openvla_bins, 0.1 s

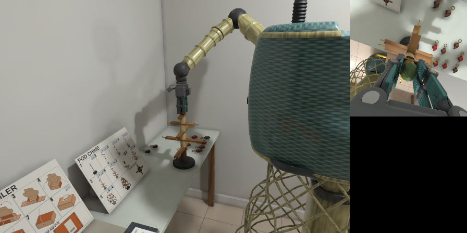R 43 -38 1455, 4 94 32, 30 -32 90, 31. Base. Camera 803, -4 -94 -33

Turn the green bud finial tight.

128 128 128 128 137 131 1 128 128 128
